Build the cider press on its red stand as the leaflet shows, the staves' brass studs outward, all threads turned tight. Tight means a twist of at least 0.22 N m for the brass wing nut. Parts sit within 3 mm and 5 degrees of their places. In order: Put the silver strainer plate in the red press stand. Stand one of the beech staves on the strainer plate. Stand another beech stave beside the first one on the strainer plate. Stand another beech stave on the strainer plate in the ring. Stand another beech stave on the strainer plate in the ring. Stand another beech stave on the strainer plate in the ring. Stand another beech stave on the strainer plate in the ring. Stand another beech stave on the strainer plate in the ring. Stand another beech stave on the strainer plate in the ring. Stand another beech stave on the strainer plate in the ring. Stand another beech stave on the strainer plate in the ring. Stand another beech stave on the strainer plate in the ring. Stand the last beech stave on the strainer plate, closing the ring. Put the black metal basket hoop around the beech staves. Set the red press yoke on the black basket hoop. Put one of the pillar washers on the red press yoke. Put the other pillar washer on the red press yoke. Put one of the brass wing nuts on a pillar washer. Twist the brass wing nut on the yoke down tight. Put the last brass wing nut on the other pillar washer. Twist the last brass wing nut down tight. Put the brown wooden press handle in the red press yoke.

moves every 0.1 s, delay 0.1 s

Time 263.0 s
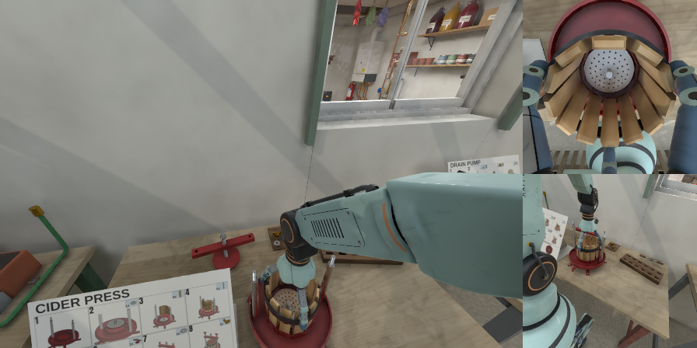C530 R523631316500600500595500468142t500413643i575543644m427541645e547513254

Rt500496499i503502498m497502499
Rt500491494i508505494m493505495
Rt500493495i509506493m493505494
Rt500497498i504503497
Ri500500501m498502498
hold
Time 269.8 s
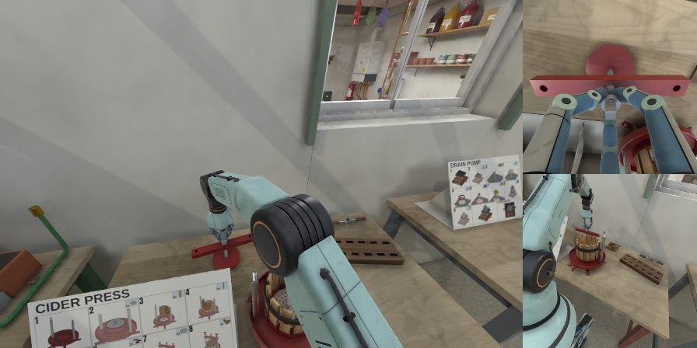C530 R465637367501600499598499482008t500488647i511507647m490506646e513552298

R500477499t500521487i472482478m526485480
R501479499t500523485i469481474m528484476
hold
Rm528484477
Ri469480474
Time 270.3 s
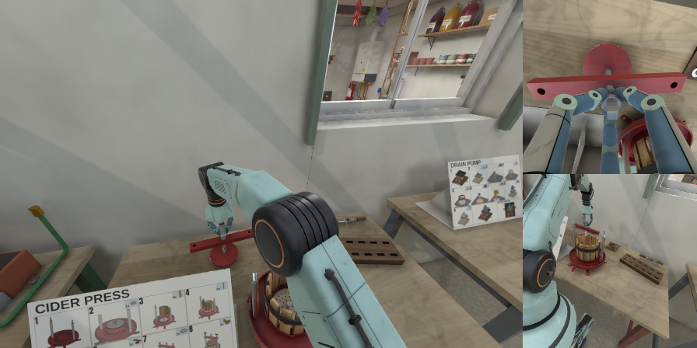C530 R465630367500600500598500482007t500489646i511507647m491506646e513550297

hold
hold
R501494499
hold
hold
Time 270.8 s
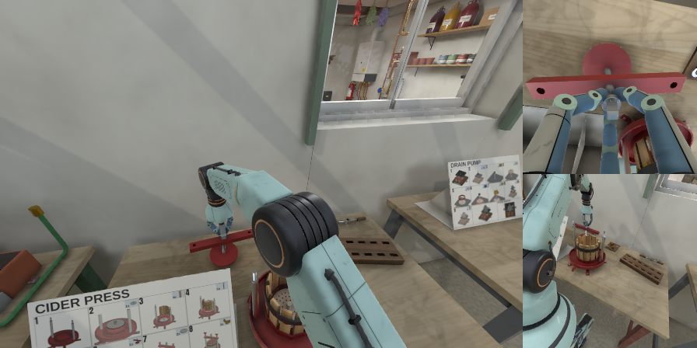C530 R465630367500600500598500482007t500489646i511507647m491506646e513550297

hold
R503490497t500522486i470480474m528485477
R507483494
R512475489500501500500
R517469485
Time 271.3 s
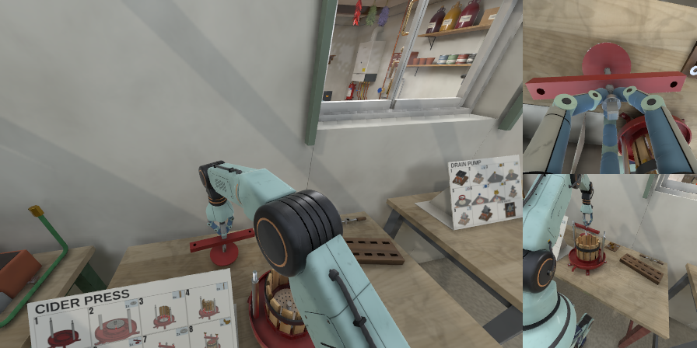C530 R467627365500600500598500482007t500489646i511507647m491506646e516545294

R523463481500502499500
R528459476500503499500
R531460473500503499500
R534461471499503499500
R535461470499503498500
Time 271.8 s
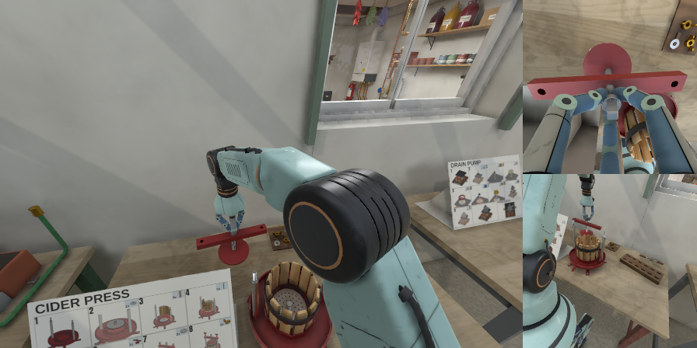C530 R481609354501600500598499478007t500489646i511507647m491506646e528528280

R535461471499503498500
R534460473499504498500
R533459474500504499500
R535462471500503499500m528486477
R537469468499503498500
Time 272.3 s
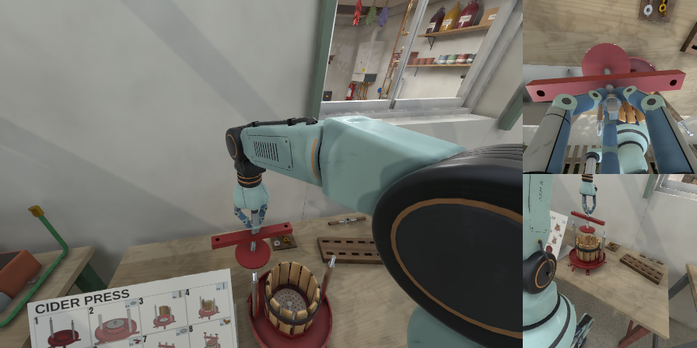C530 R499590339503600500596497472007t500489646i511507647m491506646e542516262

R538480466499503498500
R538490465
R533496468499502499500
R527500473t500523486i469482475m527484478
R519502481500501499500
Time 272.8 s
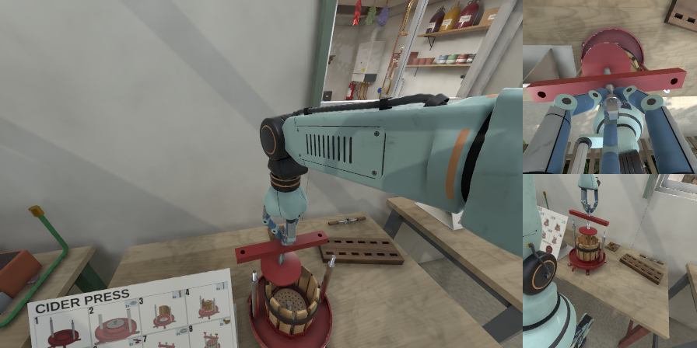C530 R518585321505600499594495468007t500489646i511507647m491506646e552510243

R512501488
R506499494
hold
hold
hold
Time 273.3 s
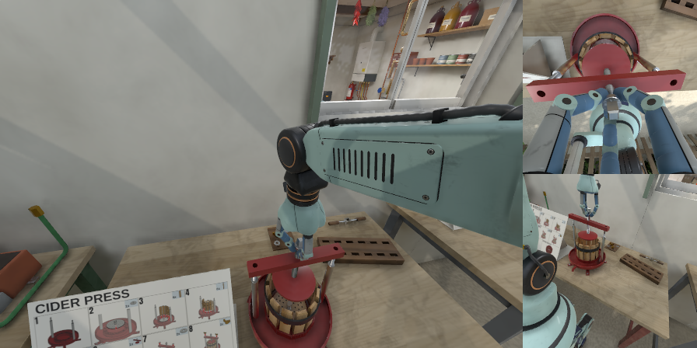C530 R523587316506600499594494467007t500489646i511507647m491506646e554510239

R498497500499502499500
R498499500499504498500
R498499500500503498500
hold
R500495500
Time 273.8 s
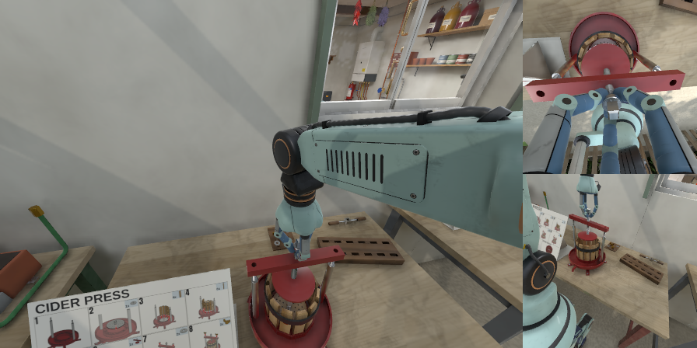C530 R522588317508600498593492464007t500489646i511507647m491506646e553510240

hold
hold
hold
R500496499
R500497499501499499500
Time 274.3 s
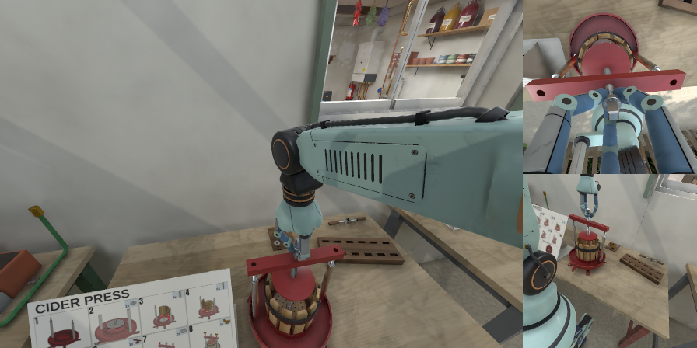C530 R522588317508600498593492464007t500489646i511507647m491506646e553510240

R500499499502499499500
R500500499
R501501499
R501501499
R500501500
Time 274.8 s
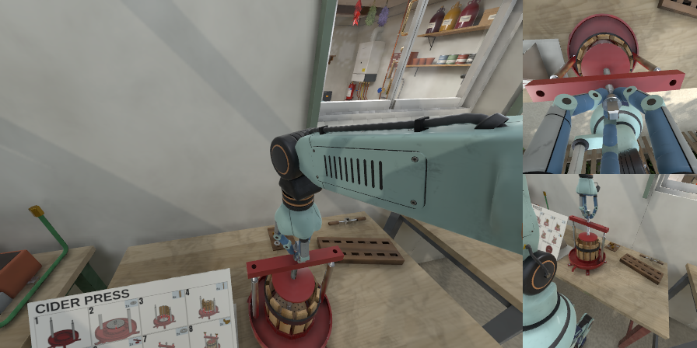C530 R522590317509600500593492464007t500489646i511507647m491506646e554510240

R500501500
R500501499
R500501499
R500501499
R500501500
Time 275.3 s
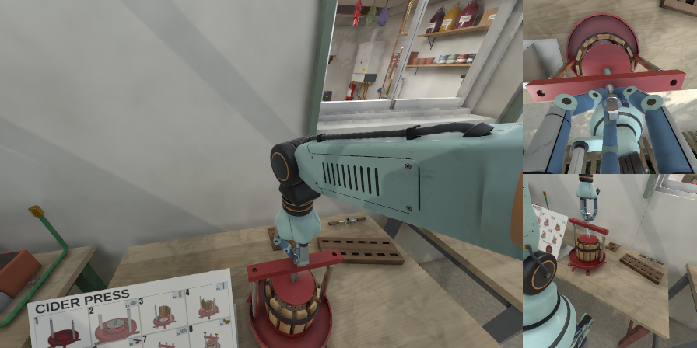C530 R522593317509600500593492464007t500489646i511507647m491506646e553510241

R500501500
R500501500
R500501499
R500501499
R500501499
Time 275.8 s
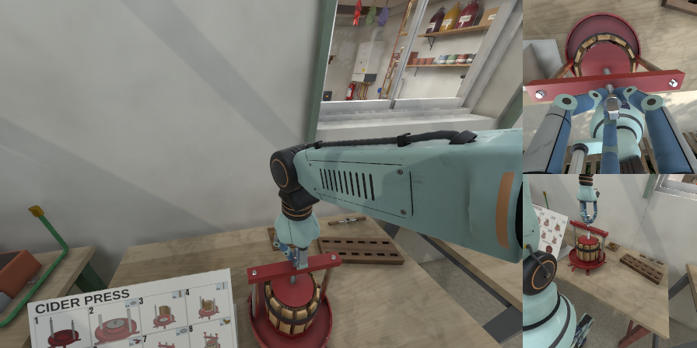C530 R522596317509600500593492464007t500489646i511507647m491506646e553510241

R500501500
R500500500
hold
hold
R500502499t500519489i474483480m523488484
Rt500507497i484489490m513493492
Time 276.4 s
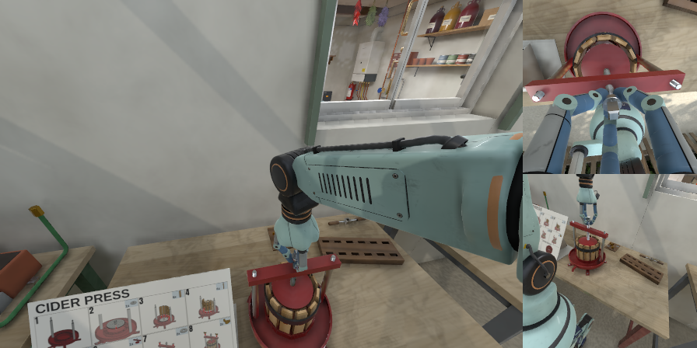C530 R522598317509600500593492464007t500489646i511507647m491506646e553510242

Rt500475507i515507505m483510506
Rt500446506i541523505m454526506
R500502500t500440501i554531500m440534500
Rt500460495i539523497m458524495
Rt500478494i525515493m477513493
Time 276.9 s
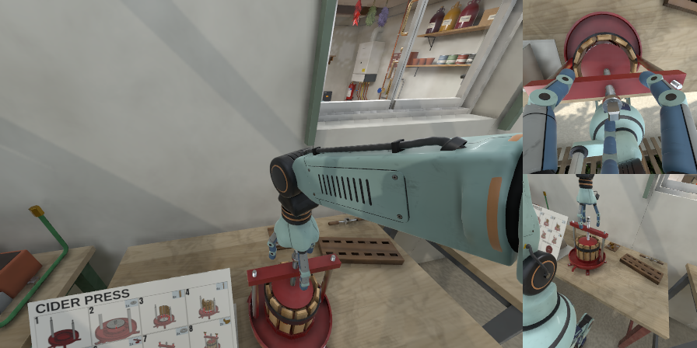C530 R522598317509600500593492464124t500429650i559534651m438536650e553510242

hold
Rt500494498i507504497
Rt500496499
hold
R500497500t500500499
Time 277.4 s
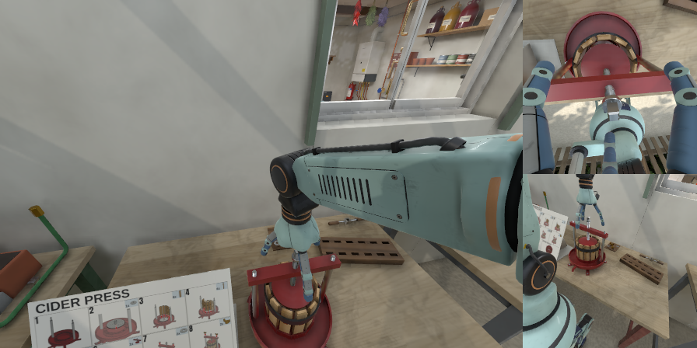C530 R522598317509600500593492464142t500416647i571541647m430541646e553510242

R500490500t500502500
R500482500
R500477500
R500477501t500510500i492495500m509495500
R501482505499498500500t500512500i490494500m511494500
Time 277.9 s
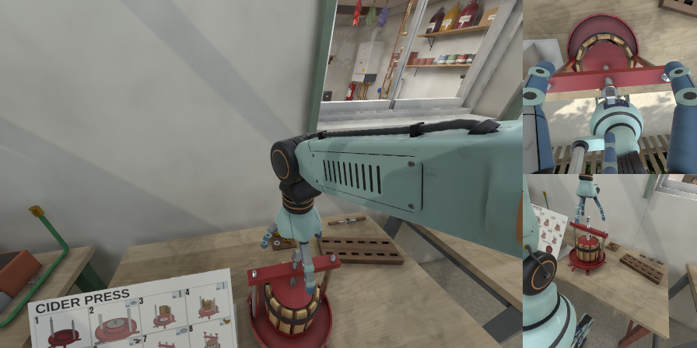C530 R522589317509600500593492464142t500421647i568540647m432539647e554510240

R503490512499493500500t500511500i491494500m510494500
R506502524499486500500t500508500i491495500m510494500
R509511536498479500500t500506500i491495500m510494500
R511518546498473501500t500505500i491495500m510494500
R512523552498469501500t500506500i491495500m510494500
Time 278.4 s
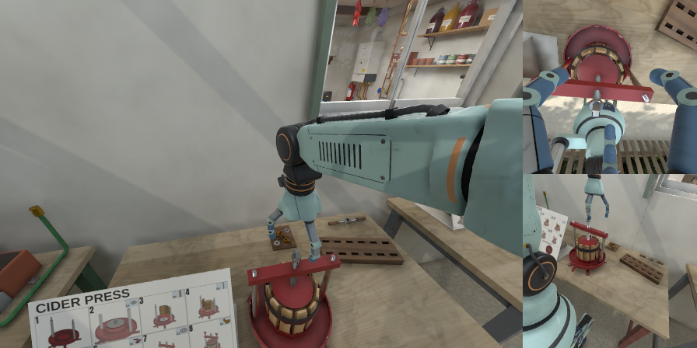C530 R526591332507600499600493495106t500436647i553530647m449529647e549512252

R511527552498468501500t500507500i491495500m510494500
R508532550499467501500t500508500i491494500m510494499
R505536547499467501500t500508500i490494499m510494495
R504540545499466500500t500509500i490494495m510494491
R502542544500467501500t500509499i489494490m511494487
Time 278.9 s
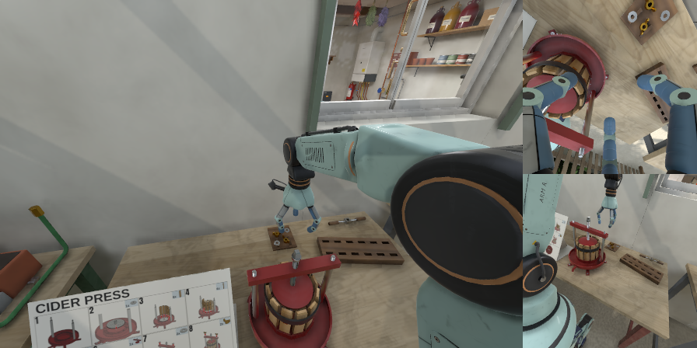C530 R530608358505600499585496553074t500448647i538522645m466519642e544522277

R501542544500466501500t500509498i489494487m510495491
R502539545500466501500t500512492i490495491m508495495
R504537546500465501500t500512489i492496495m503498498
R505538547500464501500t500512489i497498499m503498500
R505538545500466501500t500510493i497498499m502499500
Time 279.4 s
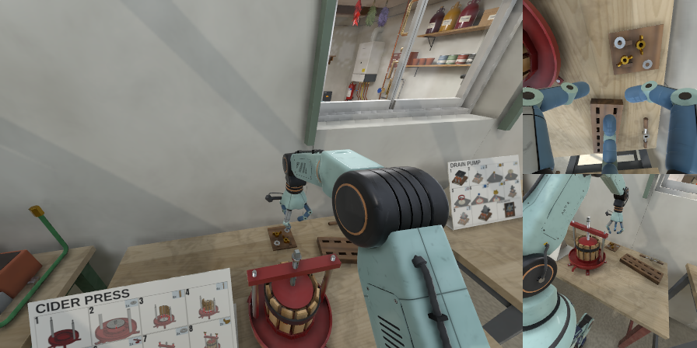C530 R532629382503600499536500593042t500467636i524514633m476513632e542542300

R505542543500466501500t500508497
R504544538500467501500t500499503i495497498m504498498
R503543531501471501500t500492504i499500500m501500500
R502538523501477501500t500499499
R501529515501484501500t500506497m499501501
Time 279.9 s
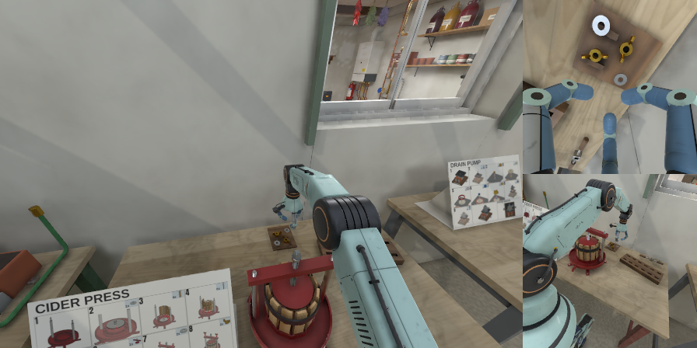C530 R535651401501600499482501598038t500468635i521513632m479512632e543568317

R500519508501491501500
R500508503m499500500
R500501501501499500500
hold
hold
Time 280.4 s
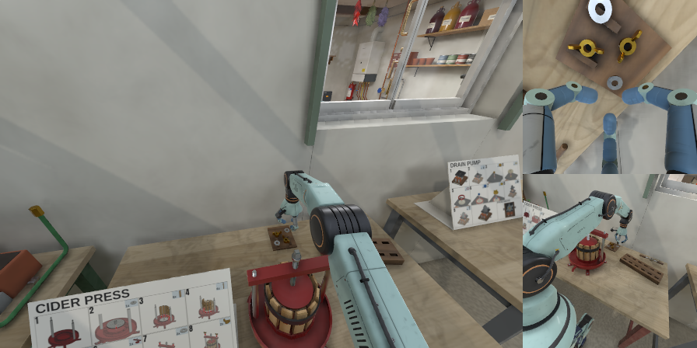C530 R535656403500600500473500596034t500475633i521513632m478513633e543573319

hold
hold
R499501501
hold
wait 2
R498504500500494500500
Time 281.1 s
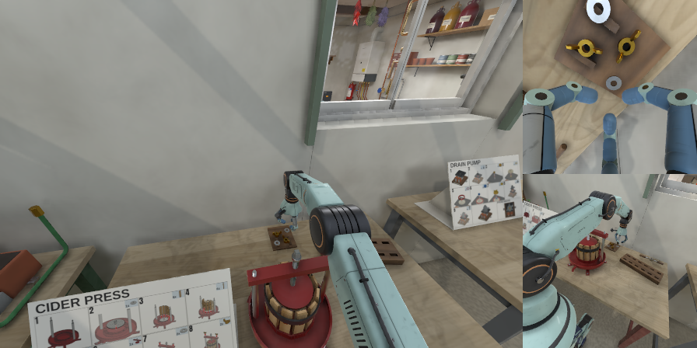C530 R534656403500600500474500596034t500475633i521513632m478513633e543573319

R496510501500489500500
R496516501500488499500
R496520501500491499500
R498520501500495500500
R499517500
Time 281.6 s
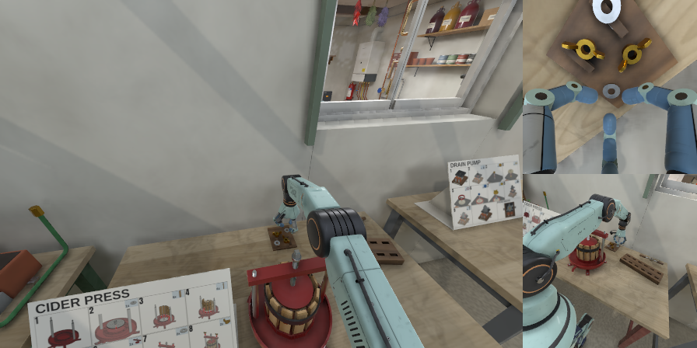C530 R533664404501600500458500591034t500475633i521513632m478512633e541578321

R500510500
hold
hold
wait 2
R500501500
hold
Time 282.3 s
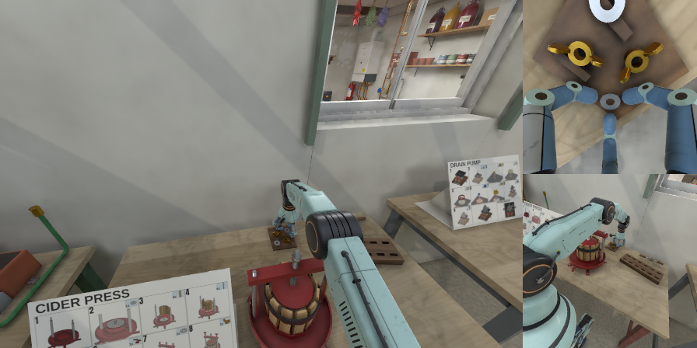C530 R533667404500600500458500591034t500475633i521513632m478512633e541580321

R500501500
R500501500
R500502500
Rt500504500i496497500m504498500
hold
Rt500504500m504498500
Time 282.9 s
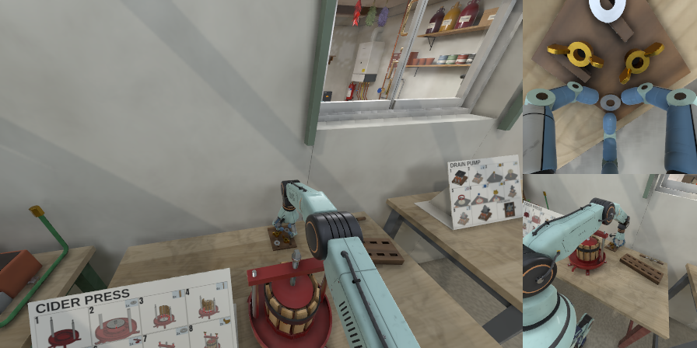C530 R533668404500600500458500591028t500478632i519511632m481511633e541580321

Rt500503500i496498500m504498500
Rt500503500i496498500m504498500
Rt500503500m504498500
Rt500503500i496498500m504498500
Rt500499500i499499500m501499499
Rt500501498i497498497m504498497
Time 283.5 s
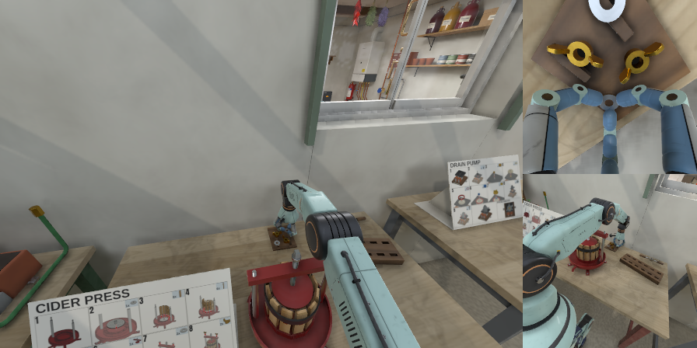C530 R533667404500600500458500591020t500481633i515509633m485509633e541580321

Rt500502498i496498497m505497497
hold
Rm504498498
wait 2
R500493500
R500484499
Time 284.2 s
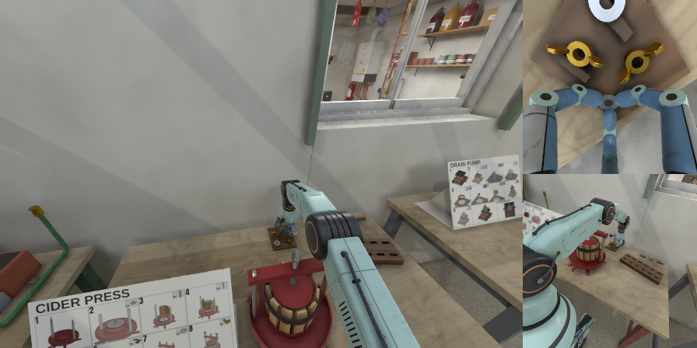C530 R533667404500600500458500591020t500481632i515508632m485509632e541579321

R498481494500499500500
R495481486500497500500
R489477474500495500500
R484471464499494500500
R481466455499492500500
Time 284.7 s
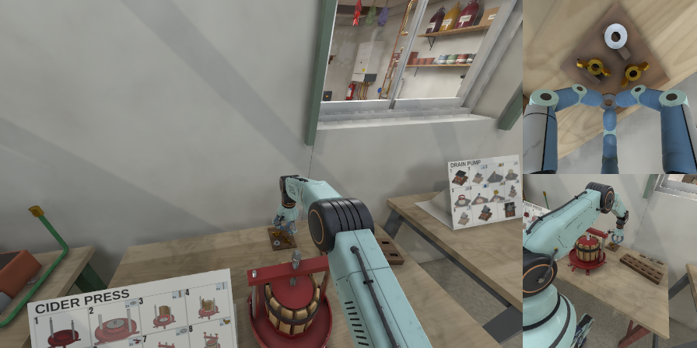C530 R528655393500600500452500588020t500481632i515508632m485509632e540560313

R479464451499490500500
R479462450499489500500
R478461450499488500500
R478460452499486500500
R477457453499483500500
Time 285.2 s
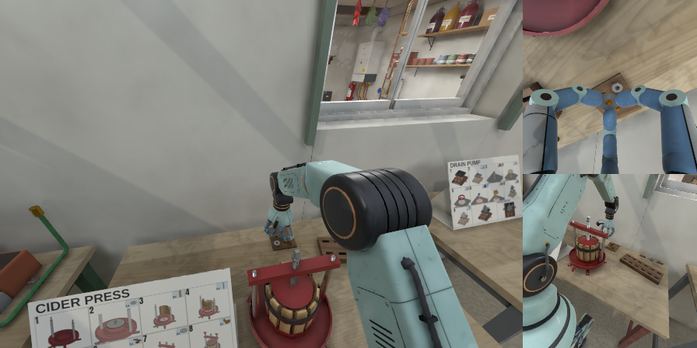C530 R517634367500600501434499575020t500481632i515509632m485509632e537533291

R477456454499481500500
R478456454498480500500
R479458451498482500500
R480462448499485499500
R481466446499487500500
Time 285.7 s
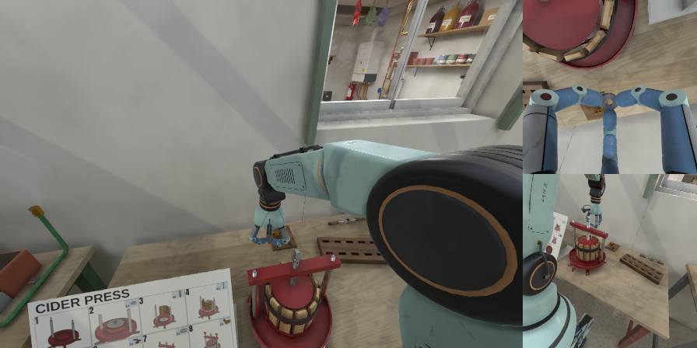C530 R506612341500600501414500550020t500481632i515509632m485509632e540518267

R481468445499489500500
R483472448499492500500
R485477454498494500500
R489483465498495500500
R492490477i497497498m504497497
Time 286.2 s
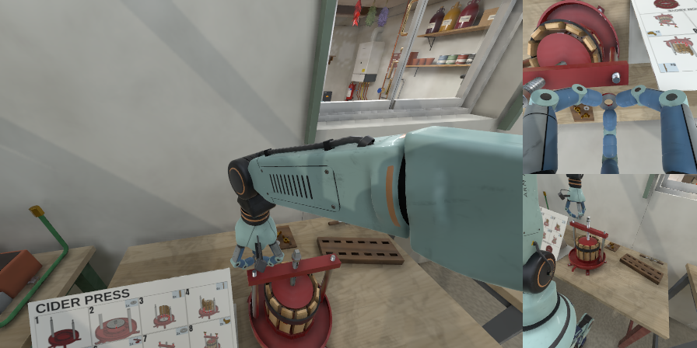C530 R498599315501600501407500537020t500481632i515509632m485509632e548512250

R496495489499499500500
hold
hold
hold
hold
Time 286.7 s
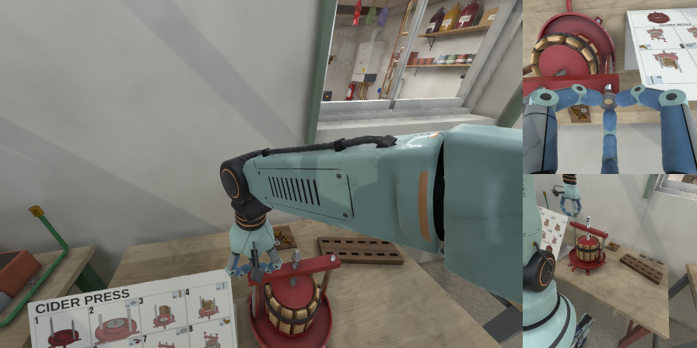C530 R497598313501600500407501536020t500481632i515508632m485509632e549511248

R500502499
R500504498
R500505498
R500506499
R500506499
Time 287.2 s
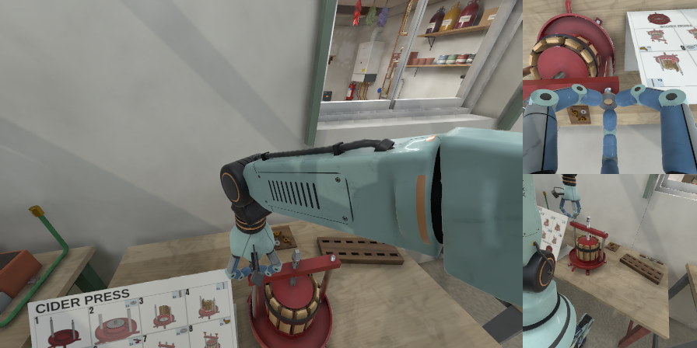C530 R497600312501600500407501536020t500481632i515508632m485509632e549511249

R501505499
R501505499
R500506500
R500506500i497499499m503496498
R500506500
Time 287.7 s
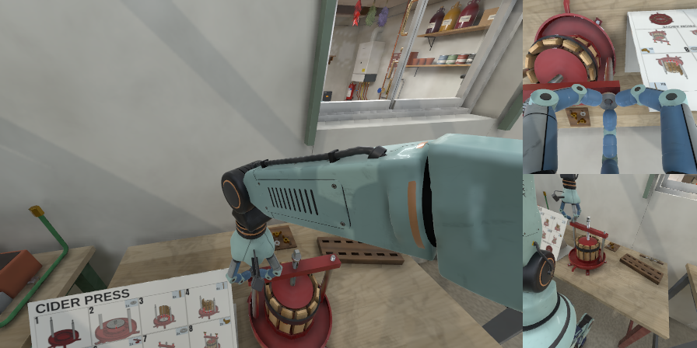C530 R497603312501600500407501536019t500481632i515508632m485508632e549511249

R500506500
R500499500i497498498m501497500
hold
hold
hold
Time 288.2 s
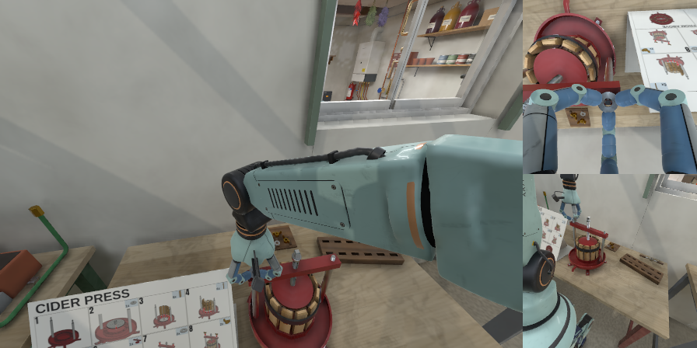C530 R497603312501600500407501536019t500480632i515508632m485507631e549511249

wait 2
R500501500t500504498m502499499
R500503500
R500505500
R500506500
R500506500i495498498m504499499
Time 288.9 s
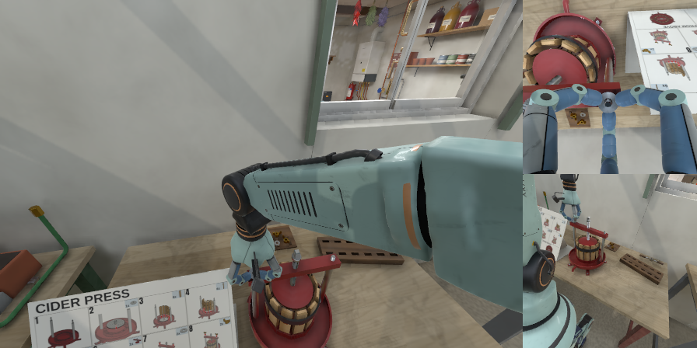C530 R497604311501600500407501536017t500482632i514507632m486507631e548512249

R500506500t500502499i496499499
R500500501
Rt500502500
Rm503498498
Ri497499499m502498498
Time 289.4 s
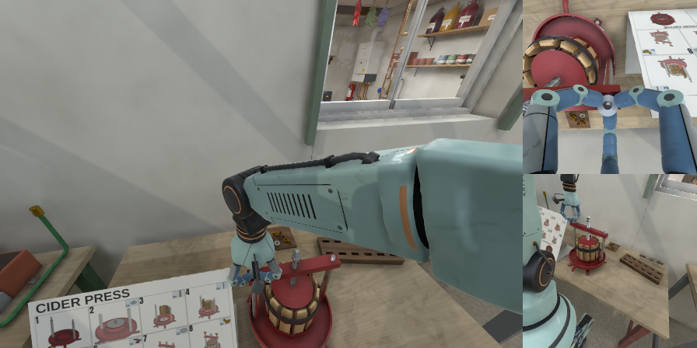C530 R497605311501600500407501536015t500482632i513507631m488507631e548512250

hold
hold
R500500500
hold
hold
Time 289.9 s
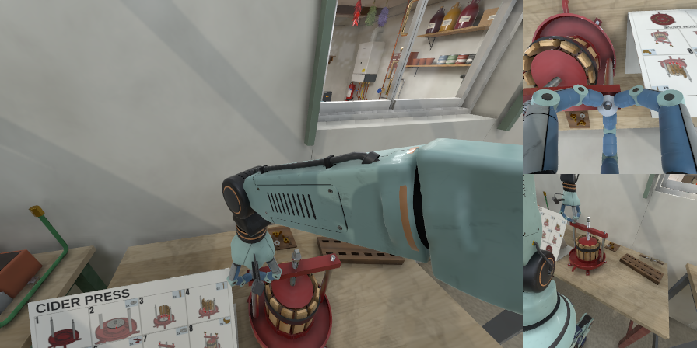C530 R497605311501600500407501536015t500482632i513507631m488507631e548512249

hold
Ri498499499m502497498
Rt500501499i499500499m501499499
Rt500499500i501500500m500501500
Rt500497500i502501500m498501500
Rt500495500i504502500m496502500
Rt500488501i511507500m489506500
Rt500491501i511507501m489506501
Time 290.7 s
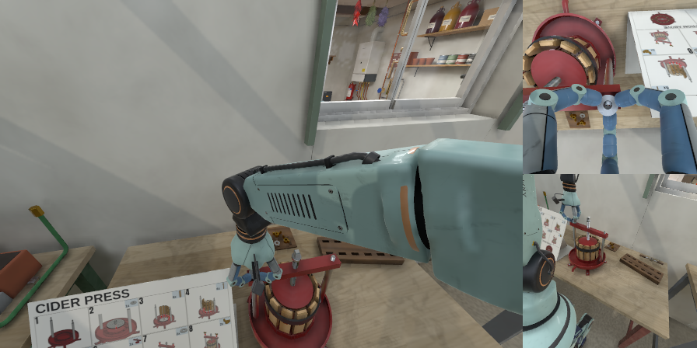C530 R497605311501600500407501536022t500478632i516508631m485508631e548512249

Rm492505501
Rt500499500
R500497501
R500492501
R500488501
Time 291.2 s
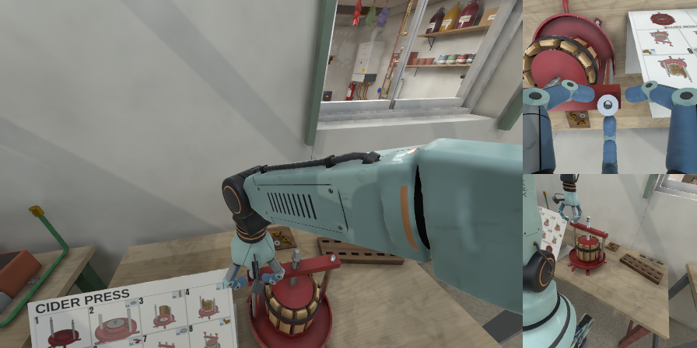C530 R497604311501600500407501536042t500470633i525514632m475514632e549511249

R500487500
R500491500
R499496500
hold
R500500500
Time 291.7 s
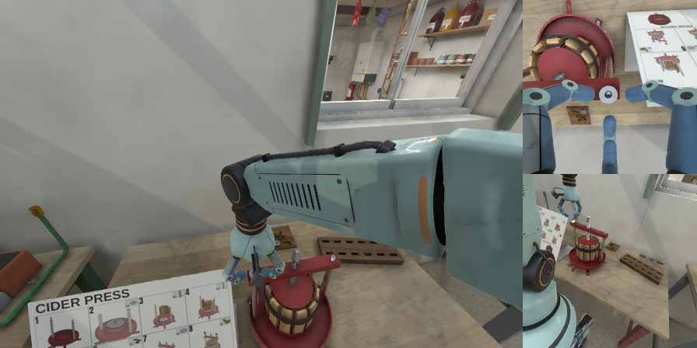C530 R497600312501600500407501536042t500471633i526514632m475514632e549511248

hold
R501500496
R503500491
R504500487
R504500486
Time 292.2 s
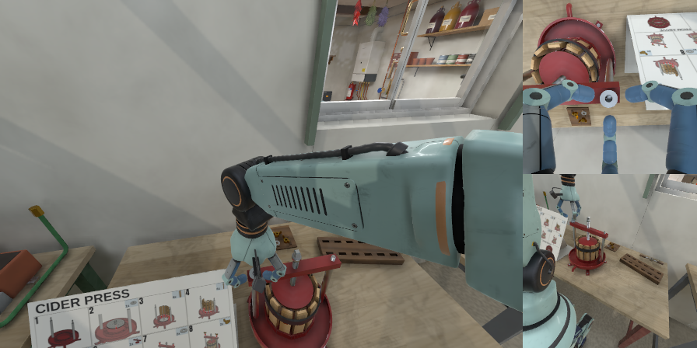C530 R498600308501600500407501536042t500471633i526514632m475514632e551511246

R503501490
R501503496
R500504499
R500503500
R500502501
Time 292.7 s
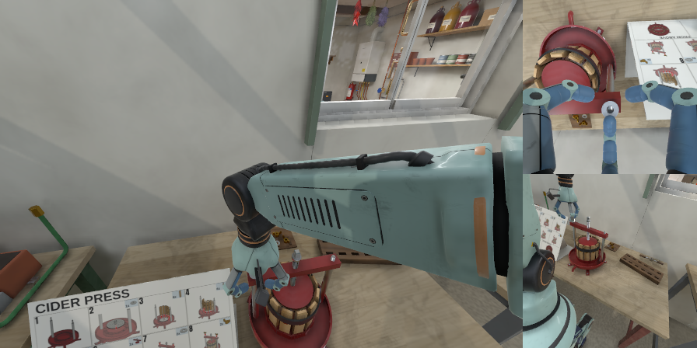C530 R498601306501600500407501536042t500471633i526514632m475514632e553511244

hold
R500501502
R500501502
R500502502
R500501502
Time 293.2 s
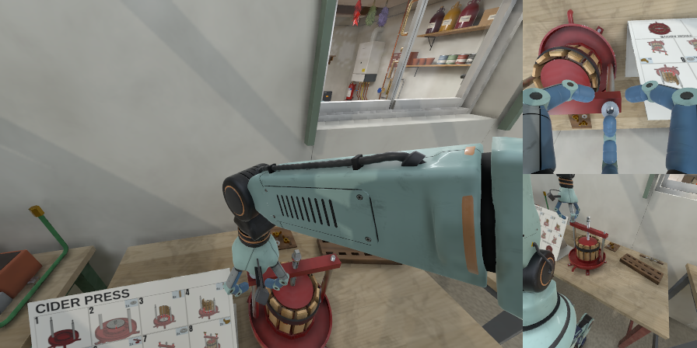C530 R498602306501600500407501536042t500471633i526514632m475514632e552511245

R500501502
R500501502
R499501502
hold
R500500502
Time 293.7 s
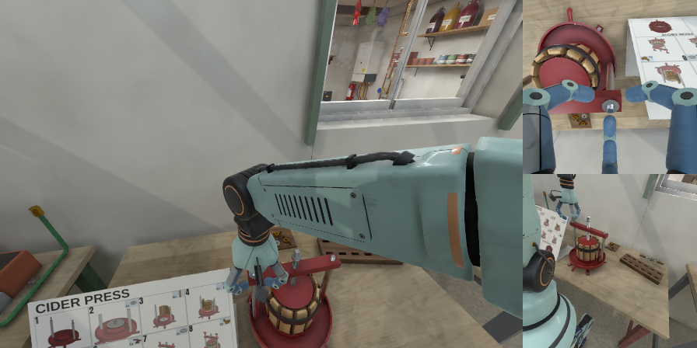C530 R498602307501600500407501536042t500471633i526514632m475514632e551511246

R500500502
R500500502
R500500502
R500496502
R499490502
